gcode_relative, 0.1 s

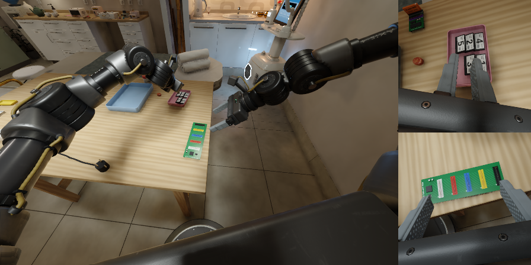R 474 -155 983, 28 66 -70, 92 -39 0, 92. L 742 -31 989, 73 -24 -64, -58 -73 -38, 18. Base. Camera 126 -17 1334, 64 -14 -76, -21 -98 0

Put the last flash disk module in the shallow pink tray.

T2 G91 G1 X-1.1 Y0.2 Z1.3
